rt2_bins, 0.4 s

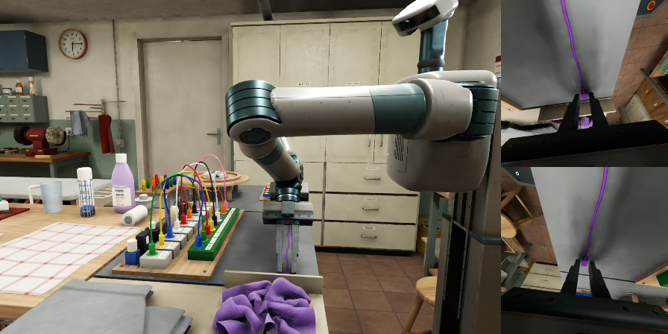R 432 -200 25, 1 -63 -78, 100 2 0, 22. L 425 228 23, -2 63 -78, -100 -3 0, 22. Base. Camera 405 964 387, 14 -98 -16, -99 -15 0

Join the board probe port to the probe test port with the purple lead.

0 128 128 125 128 128 128 212 128 128 125 128 128 128 212 128 128 128
